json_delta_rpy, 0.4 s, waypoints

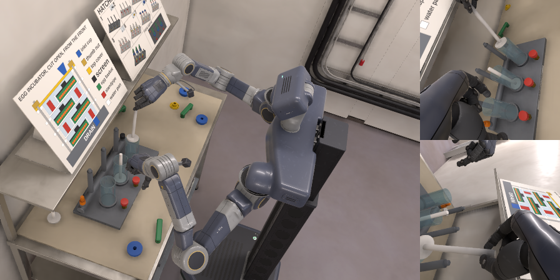R 584 11 1165, 60 25 -76, 1 95 32, 0, tips 15 35 124, 16 57 125, 7 44 67, -9 39 60, -20 38 55. L 462 268 1114, 15 9 -98, -67 74 -3, 42, tips 15 -7 124, 15 -86 125, 6 -43 74, -9 -40 66, -21 -39 59. Base. Camera 185 1097 2344, 6 -66 -75, -94 -28 17

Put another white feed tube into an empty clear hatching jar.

{"right": {"position": {"x": 0.0, "y": -1.5, "z": -9.9}, "rotation": {"roll": -0.1, "pitch": 0.0, "yaw": 0.0}, "thumb": {"thumb_x": 1.9, "thumb_y": 13.2, "thumb_z": -4.4}, "index": {"index_x": 2.1, "index_y": -12.1, "index_z": -4.5}, "middle": {"middle_x": -0.1, "middle_y": -0.1, "middle_z": -0.2}, "ring": {"ring_x": -0.4, "ring_y": 0.5, "ring_z": 1.2}, "little": {"little_x": 0.6, "little_y": 0.5, "little_z": 0.7}}, "left": {"position": {"x": 0.0, "y": 0.2, "z": -0.1}, "rotation": {"roll": 0.2, "pitch": 0.0, "yaw": -0.7}, "thumb": {"thumb_x": 0.0, "thumb_y": -0.5, "thumb_z": 0.0}, "index": {"index_x": 0.1, "index_y": 0.6, "index_z": 0.0}, "middle": {"middle_x": 0.0, "middle_y": 0.0, "middle_z": 0.1}, "ring": {"ring_x": 0.0, "ring_y": 0.0, "ring_z": 0.1}, "little": {"little_x": 0.3, "little_y": -0.1, "little_z": -0.3}}, "base": {"forward": 0.1, "left": -0.1, "turn_left": 0.0}}
